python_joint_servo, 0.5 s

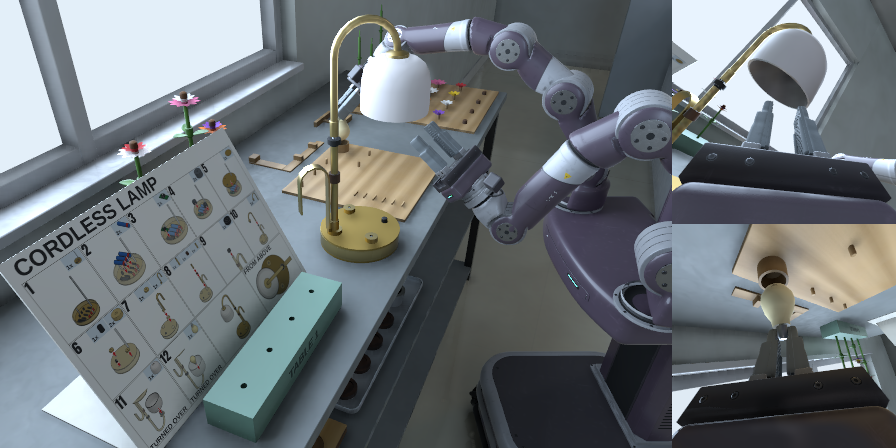R joints 30 26 19 58 -137 -53 111, 624 -373 915, 66 25 -71, -34 94 1, 13. L joints -20 -14 64 100 -5 -99 -144, 473 20 1022, 70 -34 62, -67 -61 42, 30. Torso joints 445. Base. Camera 637 920 1421, 0 -84 -55, -100 0 0
right.servo_j([0.522, 0.458, 0.323, 1.012, -2.394, -0.932, 1.944])
right.gripper.move(0.013)
left.servo_j([-0.344, -0.247, 1.111, 1.747, -0.086, -1.720, -2.514])
left.gripper.move(0.030)
torso.move(0.445)
base.move(0.000, 0.000, 0.000)

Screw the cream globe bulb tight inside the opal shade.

right.servo_j([0.529, 0.421, 0.406, 0.904, -2.115, -1.349, 2.233])
right.gripper.move(0.009)
left.servo_j([-0.197, 0.019, 0.798, 1.712, -0.693, -1.469, -1.861])
left.gripper.move(0.062)
torso.move(0.451)
